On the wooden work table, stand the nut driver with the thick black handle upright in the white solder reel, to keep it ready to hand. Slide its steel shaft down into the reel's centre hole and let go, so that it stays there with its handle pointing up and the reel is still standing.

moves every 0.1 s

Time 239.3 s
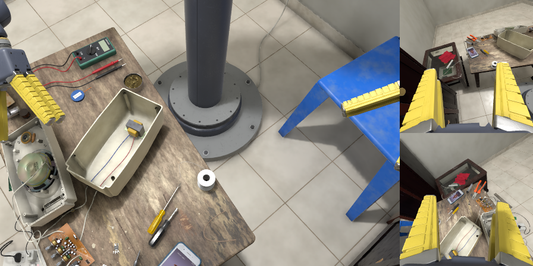C563 R418650328533550420409538486110e354607449 L578647326426545450448509585110e657600432

L500500500500500500484
L496503499496504497500
L489508499490509492480
L482514499483515486500
L477517498478521482475
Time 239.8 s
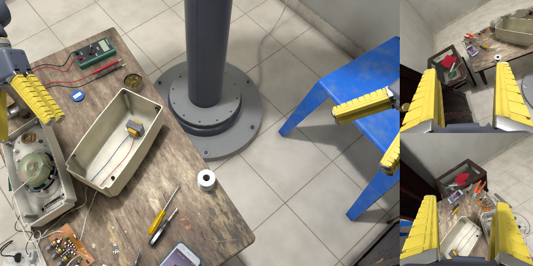C563 R418650328533551420409538486110e354607449 L572651326425547454466531589110e654604430

L474519498476524481500
L474518498475525481470
L474518499475525481500
L475518499475525481481
L475518499475526482500
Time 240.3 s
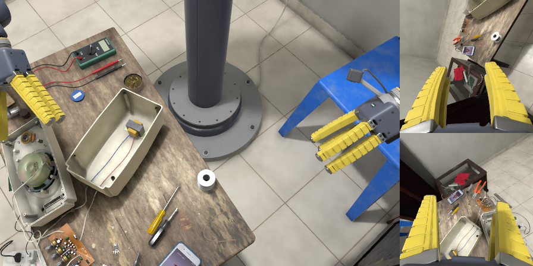C563 R418650328533551420408538486110e354607449 L558661325425556466523571566077e643616422

L475517499475526483495
L474517499476527483500
L475517499476527483494e478514484
L476517498476527484500e477514485
L476517499476528484495
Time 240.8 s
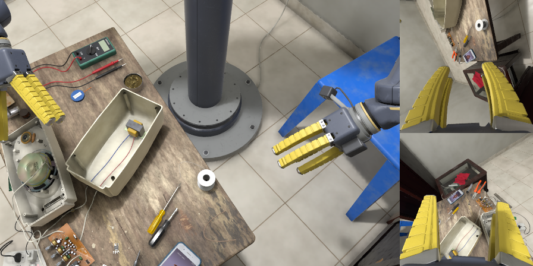C563 R418650328533551420408538486110e354607449 L545670324429566476566575507065e632624413

L476516499476528484500
L476516499477529485495
L476516499477529485500
L476516498477529485494
L476516499478530486500
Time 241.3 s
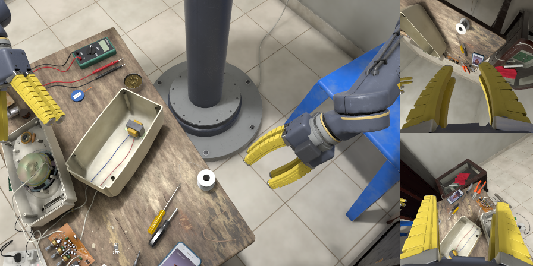C563 R418650328533551420408538486110e354607449 L532679323438576481569543442053e621628404

L477516499478531486495
L477516499478531486500
L477516499478531486494e477507488
L478516498478531486500
L478516498479532486495
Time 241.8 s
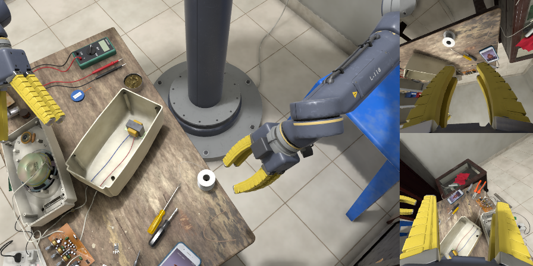C563 R418650328533551420408538486110e354607449 L519688322448584482527496404042e609631397

L478515498479532486500
L478515498479532486494
L478516499480533486500
L478516497481533486494
L479516497481533486500
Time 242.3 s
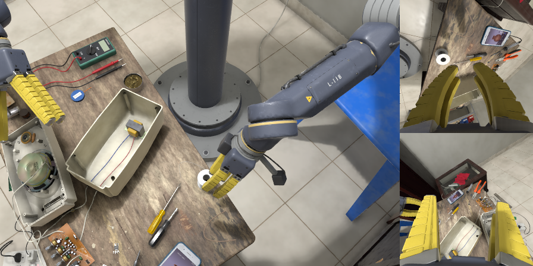C563 R418650328533551420408538486110e354607449 L507696321460589478462462415031e598631389

L479516498481534486494
L479517498481534486500
L479517497482534486495
L480517496482534486500
L481517496482535486494
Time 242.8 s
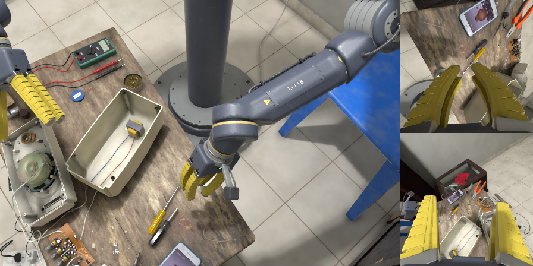C563 R418650328533551420408538486110e354607449 L496706319468590471413459472020e587630382

L482518496482535485500
L482518495482534485500
L482520495483534485500
L485520494483535484500
L488518494485531486500
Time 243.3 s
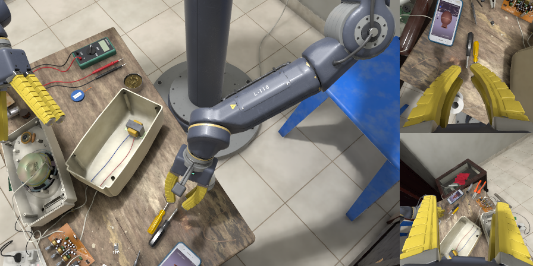C563 R418650328533551420408538486110e354607449 L487716316472588462410489541017e574627375

L493514495488523489500
L497509496493514494500
hold
hold
hold
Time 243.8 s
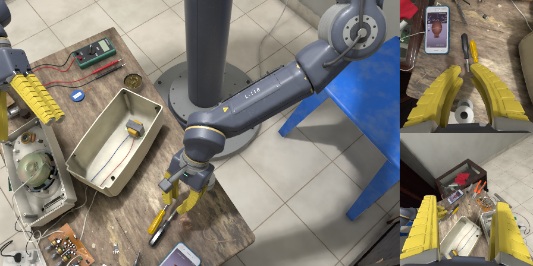C563 R418650328533550420409538486110e354607449 L486719315471587459418499557017e570626373

L499502499
L494512493
L490523487500499499500
L490527486
L492524490
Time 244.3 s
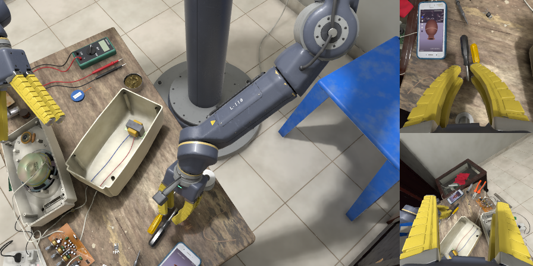C563 R418650328533551420408538486110e354607449 L482729310472587459417500556017e558627374

L496516494
L498509497
L500504499
L500502500
L500501500500500500489
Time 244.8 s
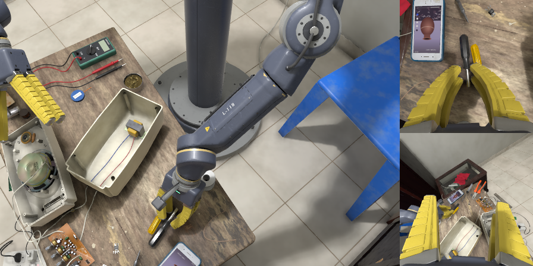C563 R418650328533550420409538486110e354607449 L481732309472587459417500556017e551627375

hold
hold
hold
hold
hold
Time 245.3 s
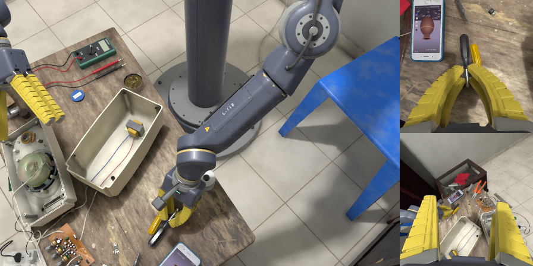C563 R418650328533550420409538486110e354607449 L481733309472587459417500556006e550627375

hold
L500500500500500500497
hold
hold
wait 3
L504499503
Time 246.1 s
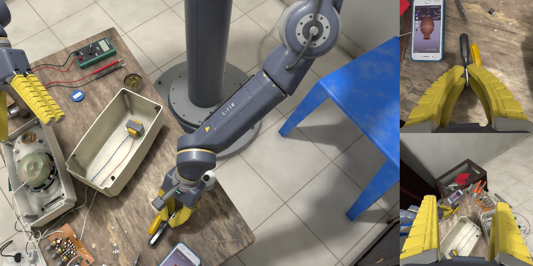C563 R418650328533550420409538486110e354607449 L481732309472587459417500556004e550627375

L509498507
L517498511
L522499514
L524500516
L523500516
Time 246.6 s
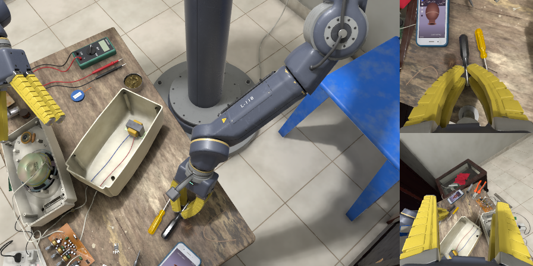C563 R418650328533550420409538486110e354607449 L490732315472587459417500556003e565629376

L518501512500501500500
L512502508500501500525
L505501503
hold
L500501500
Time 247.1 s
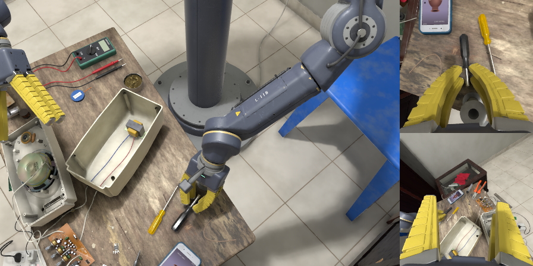C563 R418650328533550420409538486110e354607449 L496732319472587459418500557019e573630378

hold
hold
L500498499
L497490496502500498500e499496495
L493484491505500495500
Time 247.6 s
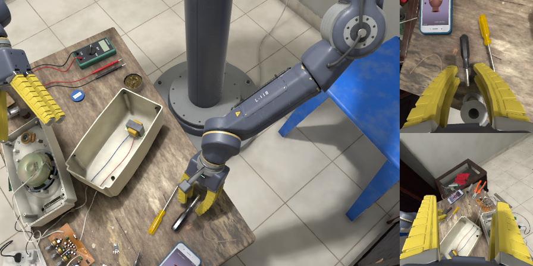C563 R418650328533550420409538486110e354607449 L495731318473587460418500557032e573629377

L485486480508500493500
L480492471509500491500
L479496472508500492500
L484499481506499494500
L493501490
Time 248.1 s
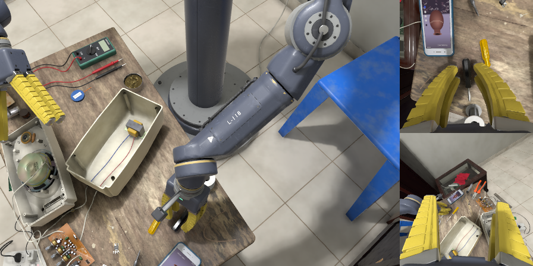C563 R418650328533551420408538486110e354607449 L487727306484595472418503557032e549621369

hold
hold
hold
L500509500499502498500
L500517500498503497500
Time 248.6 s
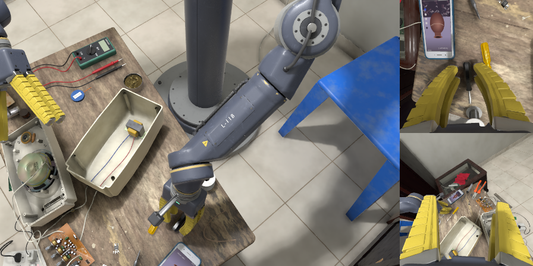C563 R418650328533550420409538486110e354607449 L487728305486595472418505557032e545621370

L498517500
L500511499
hold
hold
hold
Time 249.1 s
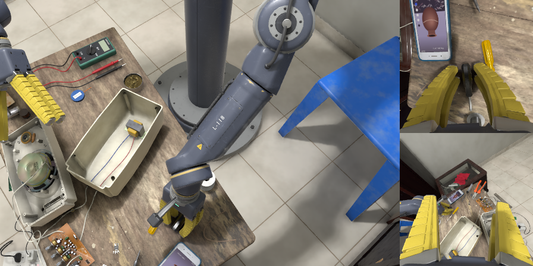C563 R418650328533550420409538486110e354607449 L486733305487595472419506558032e537622373

L500501500499500500479
hold
hold
hold
L501502500500500499500
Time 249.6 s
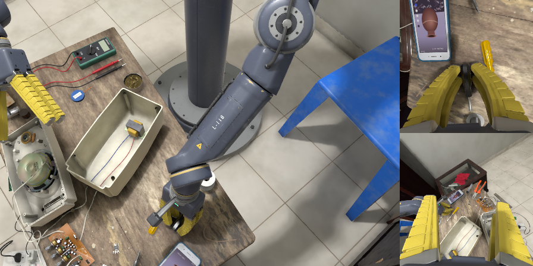C563 R418650328533550420409538486110e354607449 L486733305487595471419506559018e537622373

L501501500
hold
L501501500500500500493
L501499500497500501504
L502494500493499502500
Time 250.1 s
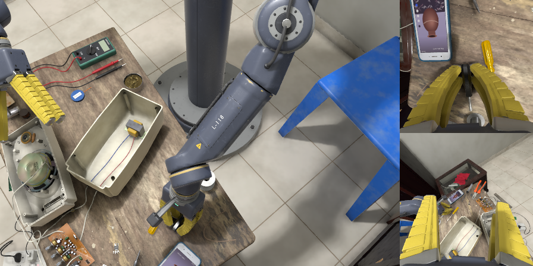C563 R418650328533550420409538486110e354607449 L486733305487594470419508558017e538622373

L503488500489499504500
L502482502486499506500
L502480503485498507500
L502479504484498508500
L502479504483499507500
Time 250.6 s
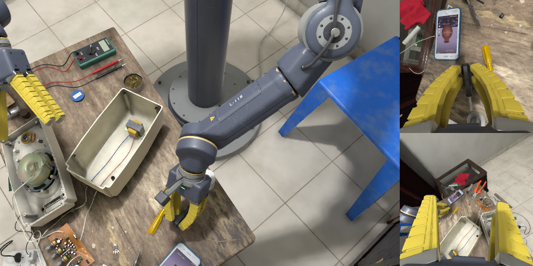C563 R418650328533550420409538486110e354607449 L487724306480583447416513553017e561626373

L503479505482499507500
L503478505482499508500
L505478506482499509500
L504483506486499507500
L502492503
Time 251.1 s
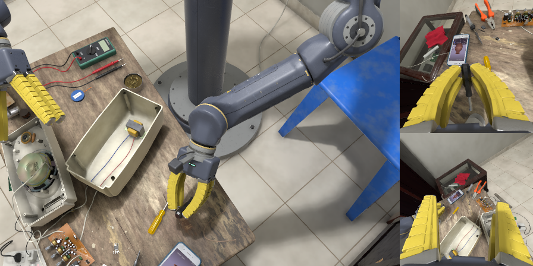C563 R418650328533550420409538486110e354607449 L489713310471560426414517547017e575634384

L500498500
L500500500
hold
L501497502497500502500
L502491505492501505500
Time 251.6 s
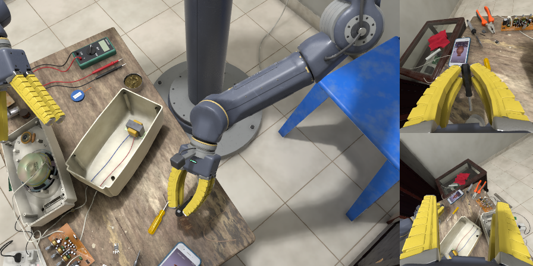C563 R418650328533550420409538486110e354607449 L490711310470556423413517546017e575635385

L503486509487503507500
L504483511484503508500
L506482513483503509500
L507483514483503510500
L508484515483502511500e509508519
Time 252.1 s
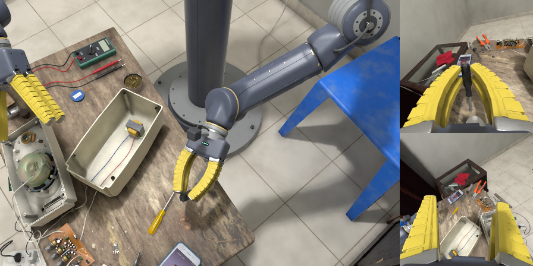C563 R418650328533550420409538486110e354607449 L492703316459528413413517546017e583640396

L509485516483501511500
L511487518484500511500
L512489520484500512500
L514493522485500513500
L516497524486501514500
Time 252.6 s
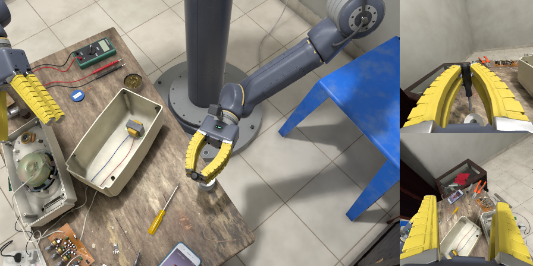C563 R418650328533550420409538486110e354607449 L499697327457493410410510543017e585645406

L515501522488502513500
L512504517491502510500
L507504509495502507500
L503503504
hold
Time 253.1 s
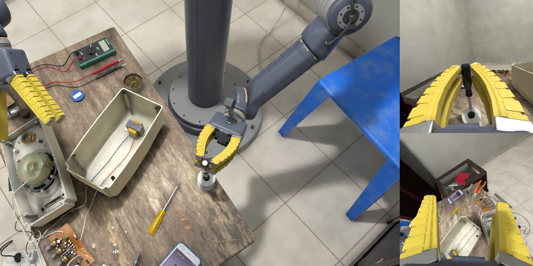C563 R418650328533550420409538486110e354607449 L503699333456478413411503545017e581648411

hold
L501504500
L501508500
L500510501
L500511501500499500500
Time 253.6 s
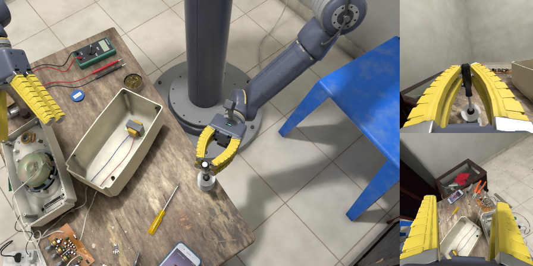C563 R418650328533550420409538486110e354607449 L503702334456478413411503545017e578648411

L501513501
L501515501
L501516501
L500515501
L500512501
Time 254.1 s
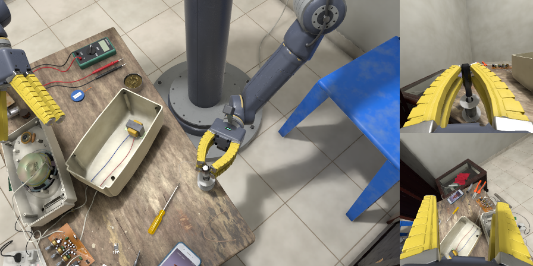C563 R418650328533550420409538486110e354607449 L504710334456477413410503544017e568650413

L500509500
L500506500
L500503500
L500502500
hold
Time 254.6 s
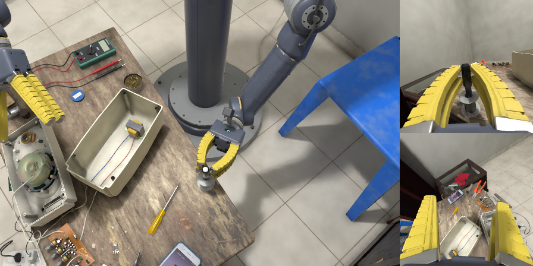C563 R418650328533550420409538486110e354607449 L504712334456478413410503544017e562650413

hold
hold
L501500500499500500523
hold
hold
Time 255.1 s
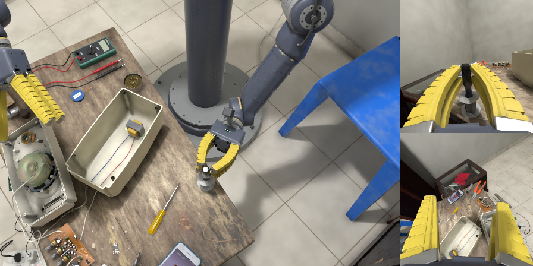C563 R418650328533550420409538486110e354607449 L504712334456477413410503544021e561650413

hold
hold
L500500500
L501497503501500500519
L504491509
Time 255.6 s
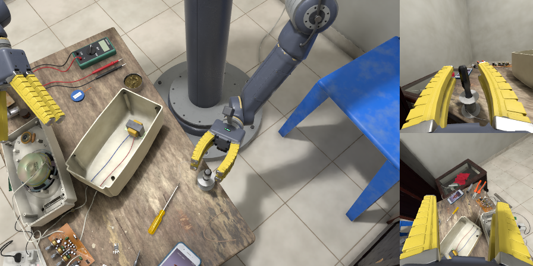C563 R418650328533550420409538486110e354607449 L504711335457478413410503544057e563650413

L509483516
L512475523
L514470527
L515468528
L514470526e542491508
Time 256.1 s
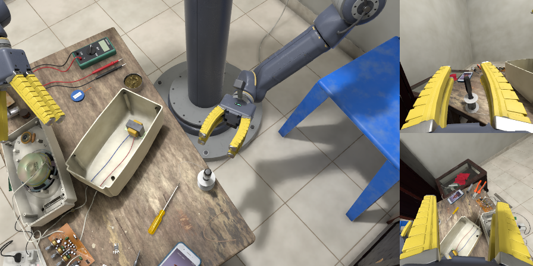C563 R418650328533550420409538486110e354607449 L511697348457479412410502544061e591648420

L511475522
L507483515
L504492507
hold
hold
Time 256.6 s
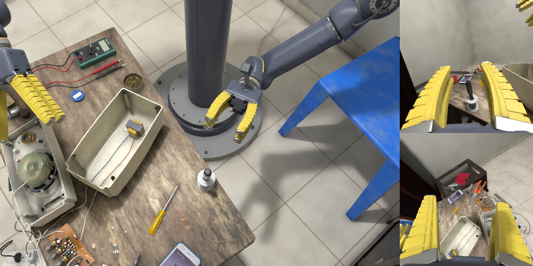C563 R418650328533550420409538486110e354607449 L514691353456478413410503544061e601646422

hold
hold
hold
hold
hold
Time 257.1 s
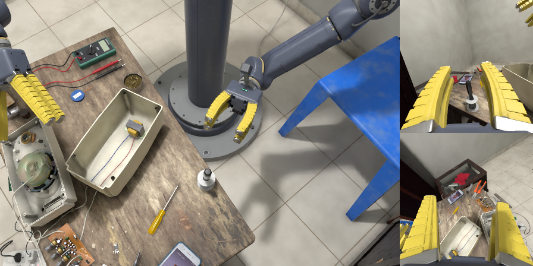C563 R418650328533550420409538486110e354607449 L514691353456478413410503544061e601646422

hold
hold
hold
hold
hold
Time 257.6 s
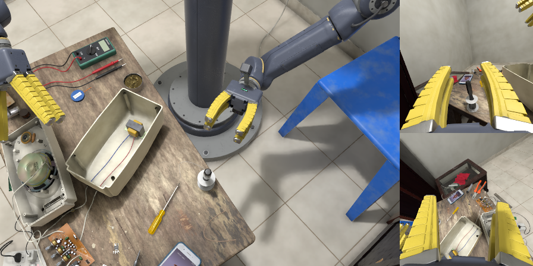C563 R418650328533550420409538486110e354607449 L514691353456478413410503544061e601646422

done
